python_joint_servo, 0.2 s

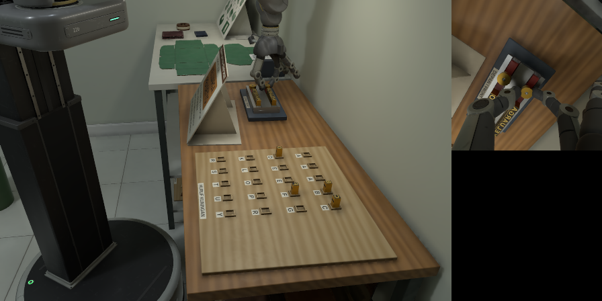R joints -48 69 18 71 -38 51 -4, 408 567 886, 0 0 -100, 45 89 0, 19, tips 0 -22 176, 30 123 158, 0 20 178, -30 123 158. Torso joints 934. Base. Camera 842 -622 1372, -38 76 -53, 89 45 0
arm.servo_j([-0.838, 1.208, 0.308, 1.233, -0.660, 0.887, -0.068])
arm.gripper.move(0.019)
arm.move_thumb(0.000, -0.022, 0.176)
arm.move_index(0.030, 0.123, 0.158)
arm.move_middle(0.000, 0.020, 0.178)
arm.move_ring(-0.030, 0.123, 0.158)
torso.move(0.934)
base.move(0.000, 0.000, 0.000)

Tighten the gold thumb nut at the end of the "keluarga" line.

arm.servo_j([-0.867, 1.199, 0.261, 1.232, -0.593, 0.878, 0.152])
arm.gripper.move(0.003)
arm.move_thumb(0.000, -0.001, 0.166)
arm.move_index(0.030, 0.114, 0.165)
arm.move_middle(0.000, -0.014, 0.161)
arm.move_ring(-0.030, 0.115, 0.164)
